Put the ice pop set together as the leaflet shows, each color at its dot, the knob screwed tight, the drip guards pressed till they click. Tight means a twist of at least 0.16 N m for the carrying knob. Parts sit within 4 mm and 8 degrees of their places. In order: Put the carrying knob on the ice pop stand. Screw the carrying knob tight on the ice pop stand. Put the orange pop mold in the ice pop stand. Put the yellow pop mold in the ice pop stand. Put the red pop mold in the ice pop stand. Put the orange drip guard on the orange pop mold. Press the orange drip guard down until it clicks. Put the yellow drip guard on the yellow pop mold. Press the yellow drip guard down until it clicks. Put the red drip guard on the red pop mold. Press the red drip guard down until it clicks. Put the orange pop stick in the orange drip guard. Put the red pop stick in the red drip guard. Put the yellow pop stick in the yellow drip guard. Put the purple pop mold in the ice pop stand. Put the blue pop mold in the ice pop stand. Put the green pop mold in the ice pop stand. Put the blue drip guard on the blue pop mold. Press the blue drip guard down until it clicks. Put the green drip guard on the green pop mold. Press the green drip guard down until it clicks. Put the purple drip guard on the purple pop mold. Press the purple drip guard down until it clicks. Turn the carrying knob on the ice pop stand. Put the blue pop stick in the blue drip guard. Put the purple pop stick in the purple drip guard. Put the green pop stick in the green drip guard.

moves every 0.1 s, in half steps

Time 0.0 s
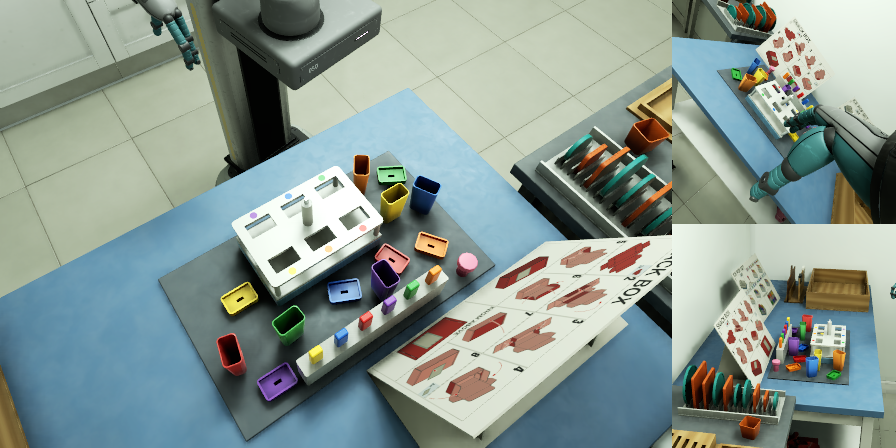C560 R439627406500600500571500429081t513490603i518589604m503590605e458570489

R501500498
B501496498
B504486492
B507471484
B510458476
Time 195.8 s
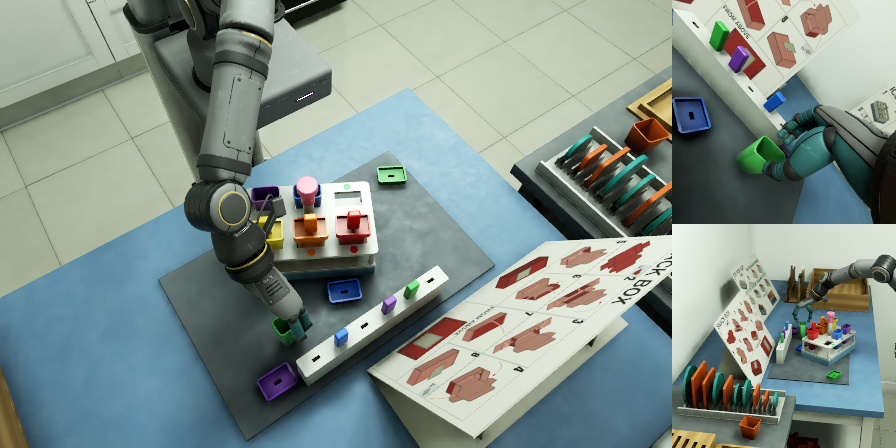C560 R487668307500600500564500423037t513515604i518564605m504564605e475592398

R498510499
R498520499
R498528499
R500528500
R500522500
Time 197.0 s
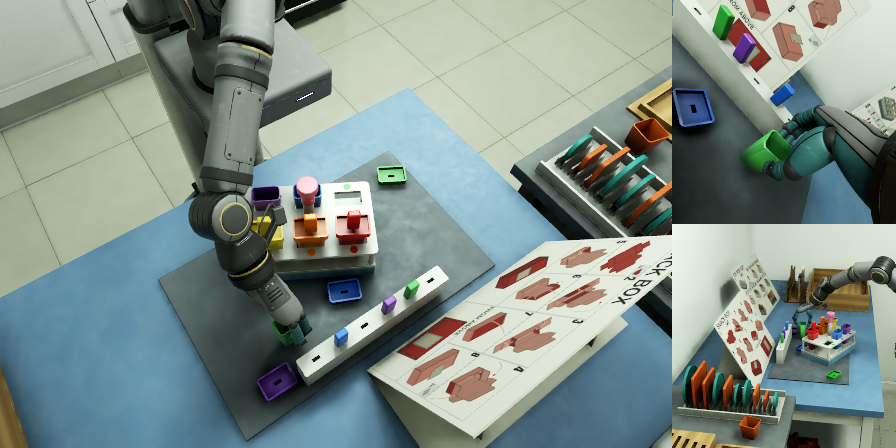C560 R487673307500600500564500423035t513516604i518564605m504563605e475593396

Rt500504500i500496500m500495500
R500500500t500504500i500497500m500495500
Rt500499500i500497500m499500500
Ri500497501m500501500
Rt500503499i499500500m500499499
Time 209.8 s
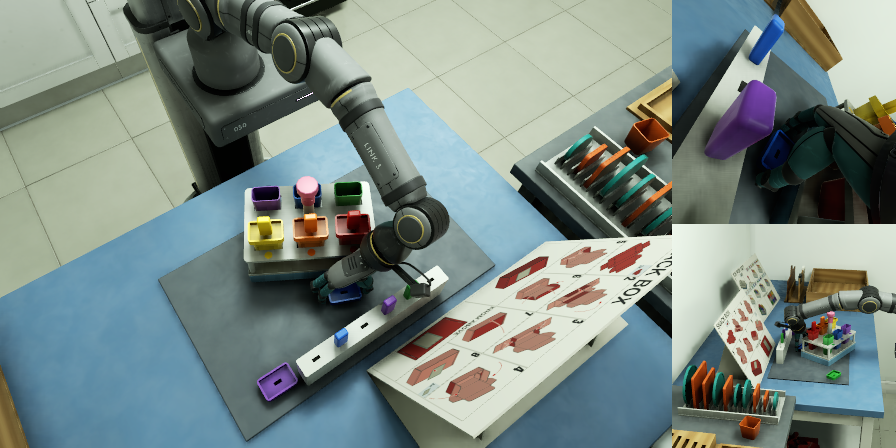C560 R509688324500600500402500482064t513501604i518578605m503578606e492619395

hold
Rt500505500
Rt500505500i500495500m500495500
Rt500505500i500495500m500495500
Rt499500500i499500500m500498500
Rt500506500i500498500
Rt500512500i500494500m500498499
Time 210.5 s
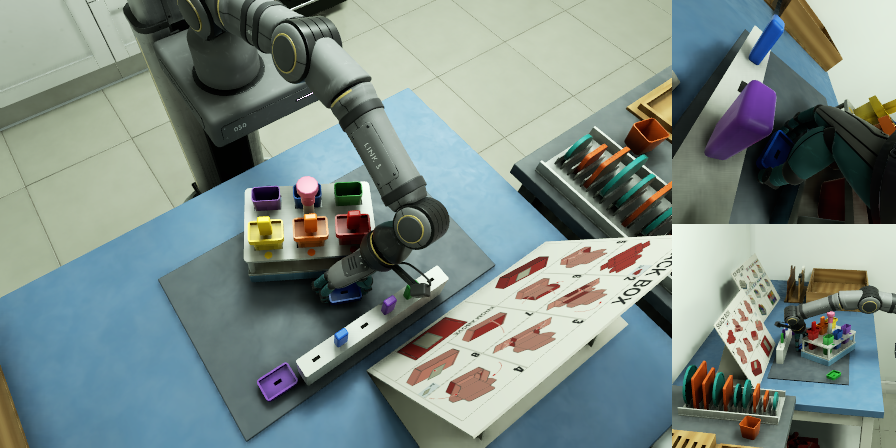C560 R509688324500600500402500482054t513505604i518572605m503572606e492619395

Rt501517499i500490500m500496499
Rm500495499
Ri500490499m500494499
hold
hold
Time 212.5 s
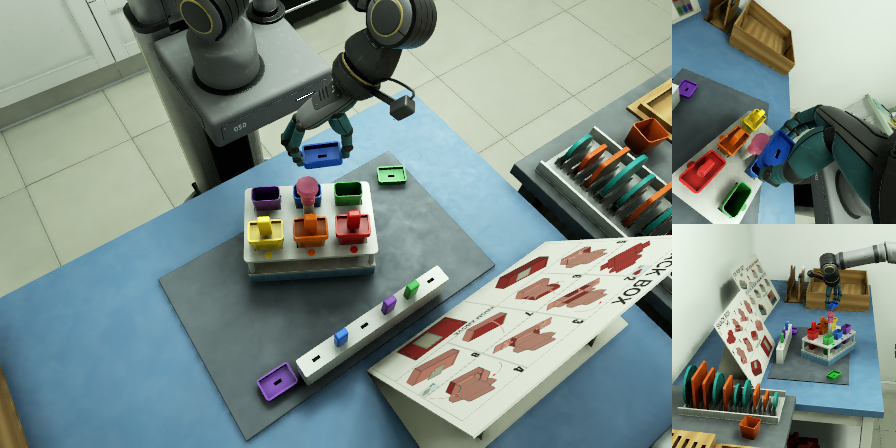C560 R498630357507599490401506488051t513508605i518571605m503572605e471572428

R460472605497502498500
R468502571498502499500
R477536538497504498500
R488574496
R496600465497504498500
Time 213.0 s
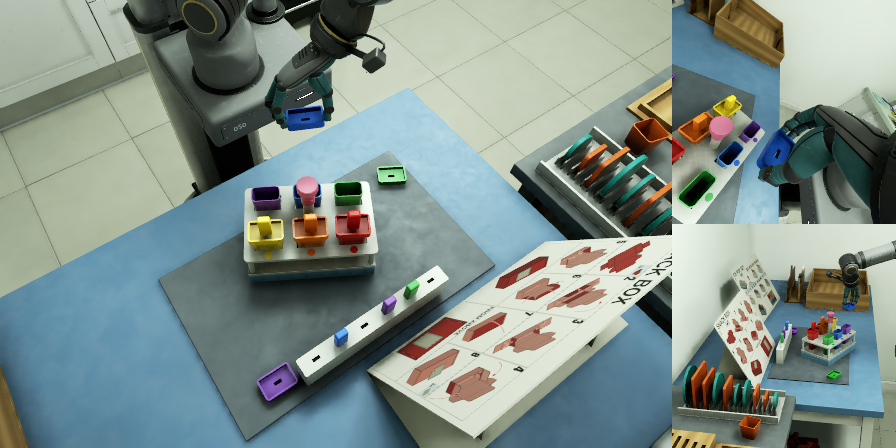C560 R492632371509599487401508489051t513508605i518571605m503572605e458568435

R499610447497504498500
R501606441
R501586448497500498500
R500564460
R501538476
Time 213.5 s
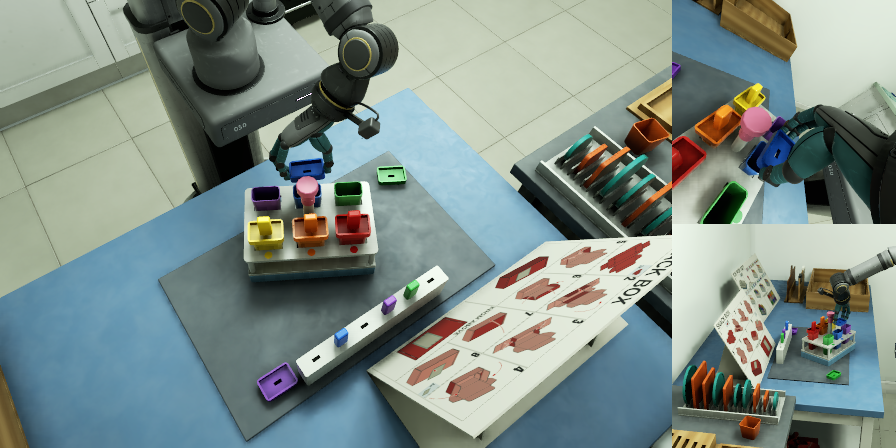C560 R492651361510598486401509491051t513508605i518571605m503572605e469571429

hold
hold
hold
hold
R498508499500502497500
R498516499500504497500
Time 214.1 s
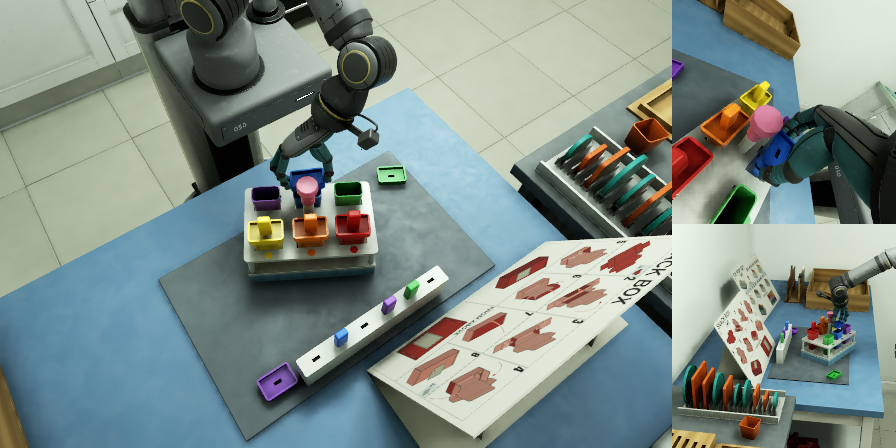C560 R493654360511598485401509490051t513508605i518571605m503572605e471572428

R497522498
R498522499501504498500
R498518499
R498514499
R494508501503500502500
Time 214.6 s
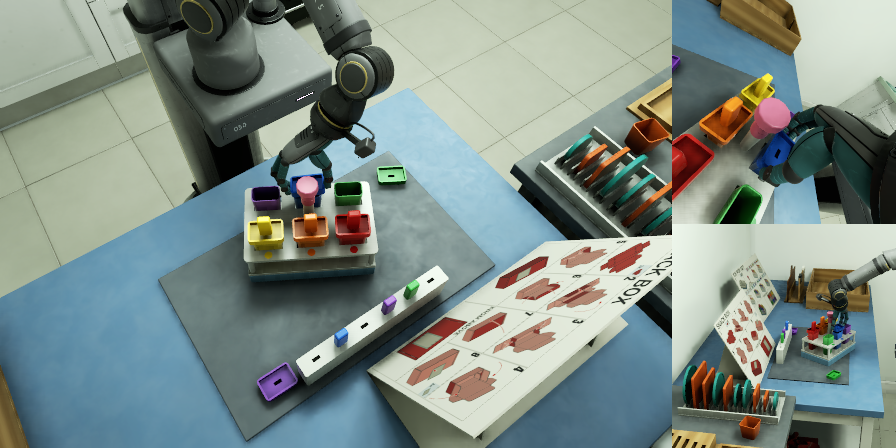C560 R492658360511598485401510493051t513508605i518571605m503572605e472573427

R493506502508500506500
R496506499519500514500
R502508494529500519500
R506508492525500516500
R506508492
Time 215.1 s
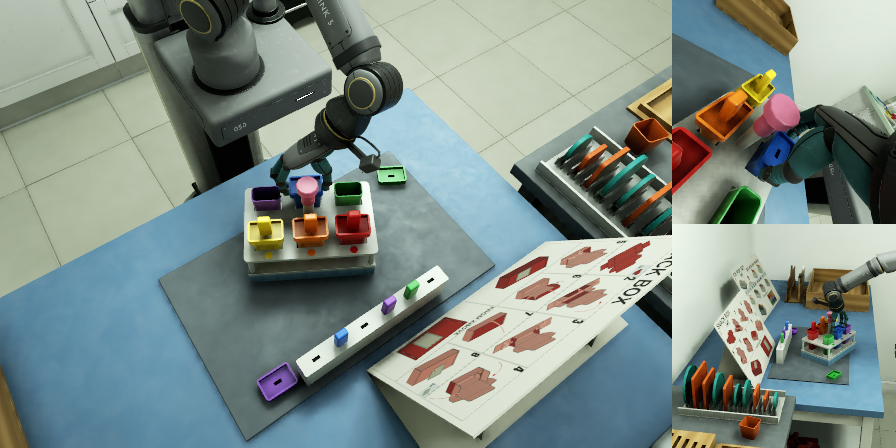C560 R492659360503600497400503494051t513508605i518571605m503572605e477576423

hold
hold
hold
hold
Rt501508500i499495500m500497500
Rt501500500i500499500m500499500
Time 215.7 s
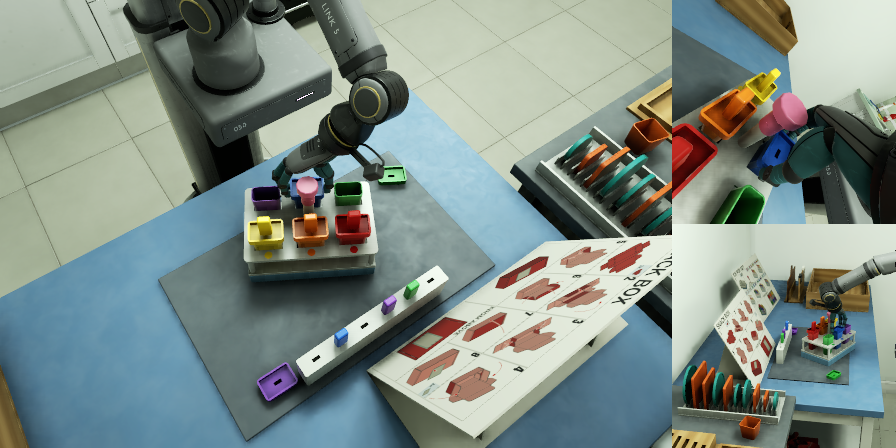C560 R492660359501600500400501494052t513507605i518571605m503572605e479578422

Rt500499500i500501500m500501500
Rt500499500i500502500m500502500
Rt499499500i500503500m500503500
Rt500498500i500503500m500503500
Rt500497500i500503500m500503500
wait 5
R498490499t499499500
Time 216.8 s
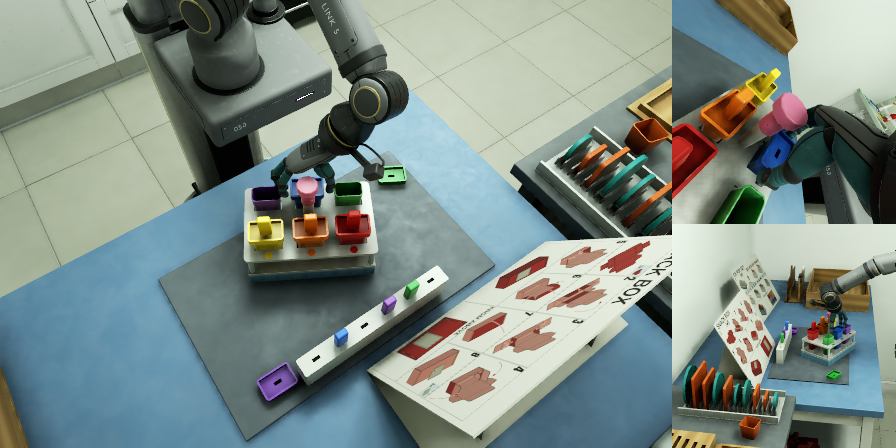C560 R492660359501600500400501494061t513503605i518576605m503576605e479578422

R498476499
R498470499t500504500i500495500m501495500
R500476500t500504500
Ri500495500m500495500
Rt500503500i500495500m500495500
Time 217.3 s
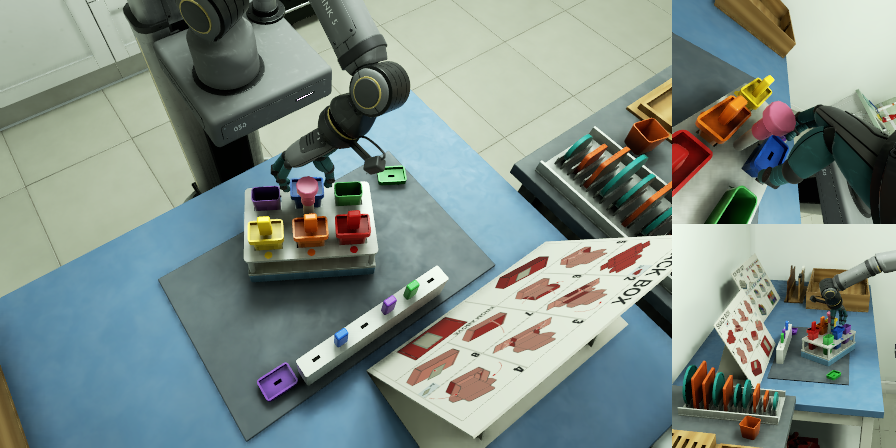C560 R492656359501600500400501494054t513505605i518572605m504572605e477577422

Rt500503500i500495500m500495500
Rt500503500i500495500m500495500
Rt500504500i500495500m500495500
Ri500495500m500495500
Rt500504500i500495500m500495500
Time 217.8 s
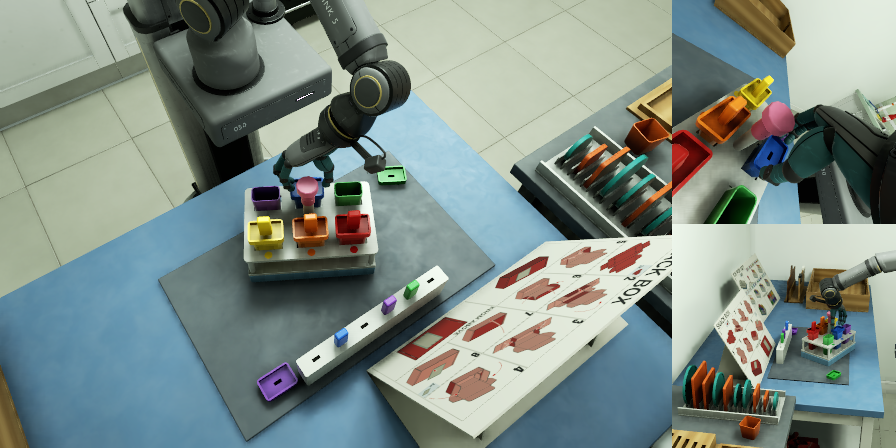C560 R492656359501600500400501494043t513509605i518564605m504565605e477577423

Rt500504500i500495500m500495500
Rt500504500i500495500m500495500
Rt500505500i500495500m500495500
Rt500505500i500495500m500495500
Rt500505500i500495500m500495500
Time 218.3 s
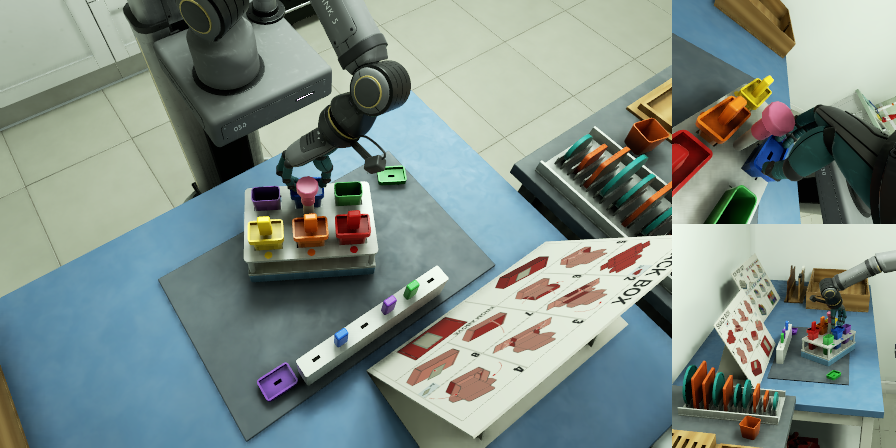C560 R492656359501600500400501494029t513515605i518557605m504557605e477577423

Rt500506500i500495500m500495500
Rt500506500i500495500m500495500
Rt500506500i500495500m500495500
Rt500506500i500495500m500495500
Rt500506500i500495500m500495500
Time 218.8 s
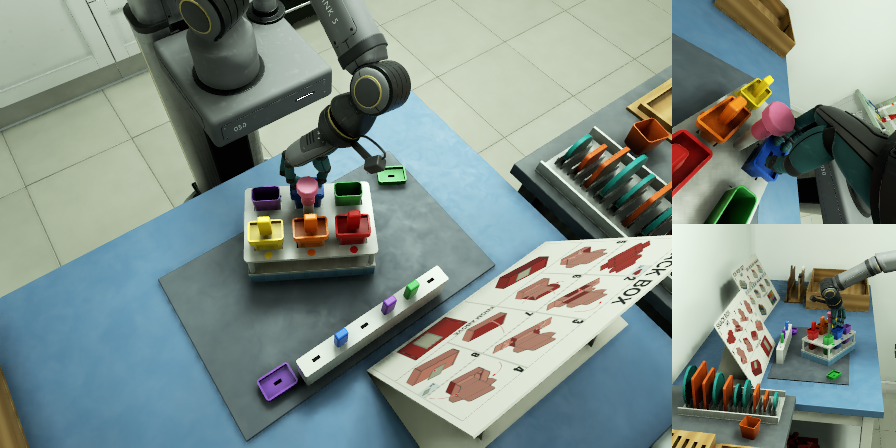C560 R492656359501600500400501494016t513522605i518551605m504551605e477577423

Rt500506500i500494500m500495500
Rt500506500i500494500m500495500
Rt500506500i500495500m500495500
Rt499506500m500496500
Rt499506500
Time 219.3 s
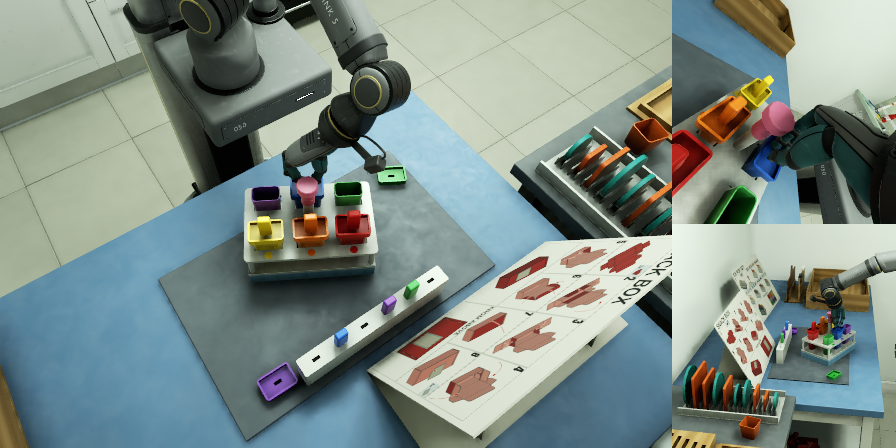C560 R492656359501600500400501494000t513532605i518543606m504543606e477577423

Rt500504499i500497499m500498499
Rt501507498i499495499m500498499
Rt501508497i499494498m500498499
Rt500504499i499497499m500499500
Ri500498499
R499500502
Rt501503499
R499500502500500503500i500499500
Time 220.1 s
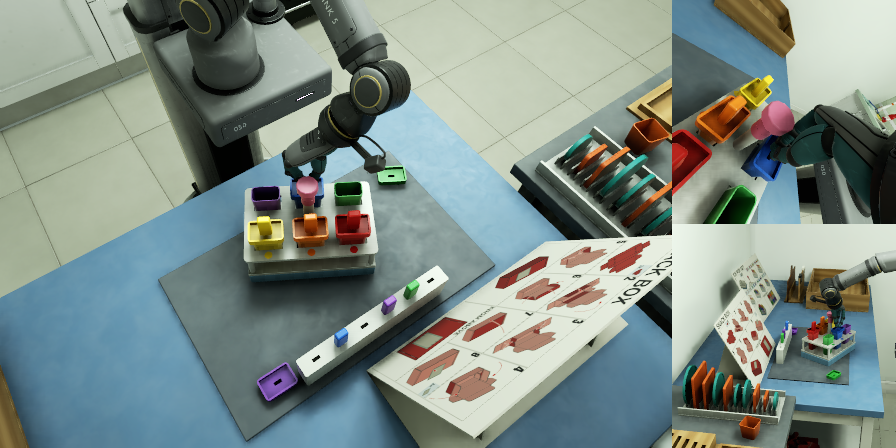C560 R492656360501600500400501494000t512533605i518540605m504541605e477576423

Ri500501500
hold
R499498502
hold
hold
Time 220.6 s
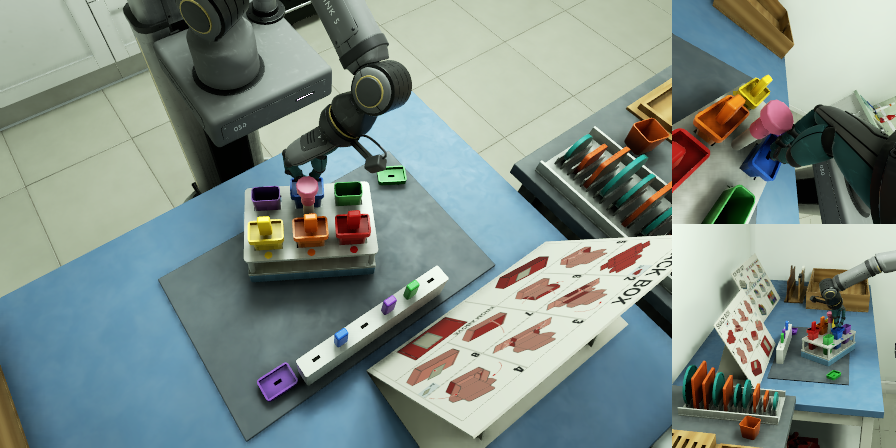C560 R492656360500600500400500494000t512533605i518541605m504541605e477577423

R500500500
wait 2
R500506500
R498516499
R498526499
R498528499
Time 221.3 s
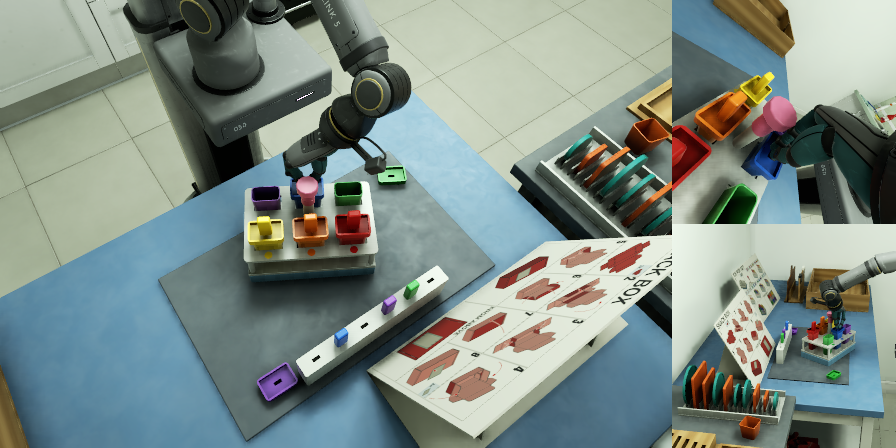C560 R492658360500600500400500494000t512533605i518541605m504541605e478577422

R500524500
R500520500
R500522500t501506497i500498499m500499499
R500526500t501510496i500495498m500497498
Rt502513495i499493497
